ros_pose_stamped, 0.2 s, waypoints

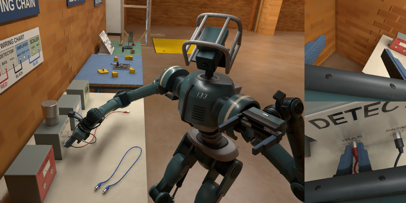R 613 -294 61, 56 -34 -76, -51 -86 0, 11. L 315 393 404, 97 -6 -25, -8 -100 -5, 110. Base. Camera 817 704 755, -51 -75 -43, -84 55 5
right_pose: {position: {x: 0.6132, y: -0.2940, z: 0.0610}, orientation: {x: 0.904, y: -0.247, z: 0.337, w: 0.093}}
right_gripper: {position: 0.0113}
left_pose: {position: {x: 0.3153, y: 0.3929, z: 0.4043}, orientation: {x: 0.788, y: -0.044, z: 0.614, w: 0.005}}
left_gripper: {position: 0.1100}
base: {forward: 0.0000, left: 0.0000, turn_left: 0.000}

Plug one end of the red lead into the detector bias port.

right_pose: {position: {x: 0.6113, y: -0.2935, z: 0.0612}, orientation: {x: 0.904, y: -0.248, z: 0.336, w: 0.094}}
right_gripper: {position: 0.0000}
left_pose: {position: {x: 0.3148, y: 0.3930, z: 0.4044}, orientation: {x: 0.788, y: -0.044, z: 0.614, w: 0.005}}
base: {forward: 0.0002, left: -0.0001, turn_left: 0.000}
